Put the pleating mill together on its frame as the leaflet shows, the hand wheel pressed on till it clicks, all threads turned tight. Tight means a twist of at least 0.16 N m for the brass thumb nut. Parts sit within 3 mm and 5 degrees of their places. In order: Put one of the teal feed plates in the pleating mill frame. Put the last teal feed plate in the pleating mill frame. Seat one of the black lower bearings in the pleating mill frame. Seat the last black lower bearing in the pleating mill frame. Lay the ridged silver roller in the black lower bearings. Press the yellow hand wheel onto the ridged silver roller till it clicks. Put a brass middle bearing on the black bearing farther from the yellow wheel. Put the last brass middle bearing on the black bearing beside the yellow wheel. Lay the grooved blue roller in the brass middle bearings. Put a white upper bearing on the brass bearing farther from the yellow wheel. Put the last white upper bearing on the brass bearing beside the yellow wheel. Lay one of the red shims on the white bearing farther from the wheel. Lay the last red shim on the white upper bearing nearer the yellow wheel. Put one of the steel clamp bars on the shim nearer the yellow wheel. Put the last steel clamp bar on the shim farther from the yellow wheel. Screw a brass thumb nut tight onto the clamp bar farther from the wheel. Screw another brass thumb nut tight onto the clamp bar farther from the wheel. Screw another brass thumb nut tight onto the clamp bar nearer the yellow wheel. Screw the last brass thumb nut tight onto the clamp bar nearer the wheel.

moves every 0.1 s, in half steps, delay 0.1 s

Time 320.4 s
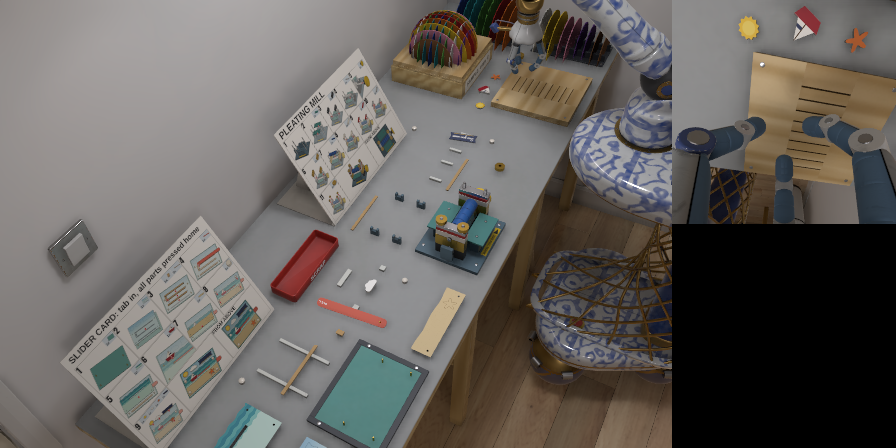C547 R615788669501600499573500568040t500472646i524514647m476514647e619684600

R517512577502432502500e518522567
R517514577502432502500
R517516575502434502500
R517516577502434500500
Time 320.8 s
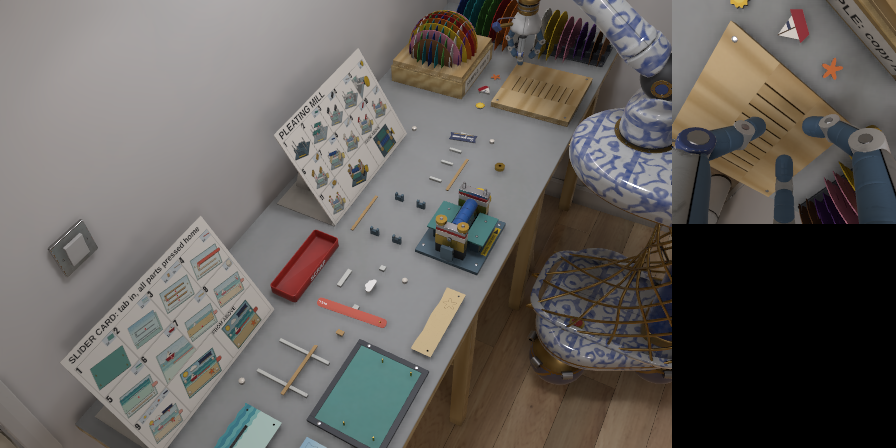C547 R619791686500600499531501595040t500472646i524514647m476514647e622689615

R517516579502432500500
R519520581500432502500
R520524584500432502500
R520532588502434502500
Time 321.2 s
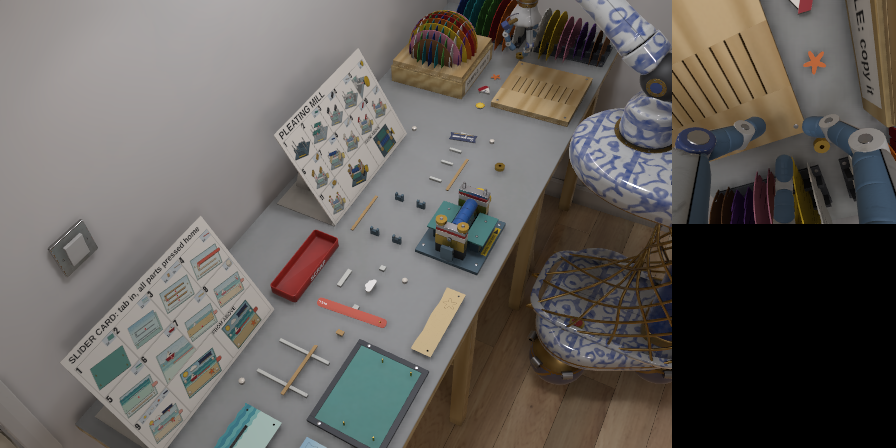C547 R622794701501600500487501599040t500472646i524514647m476514647e628697630

R518538589502436502500
R517546575502446502500
R512548555502460502500
R506530528502478502500
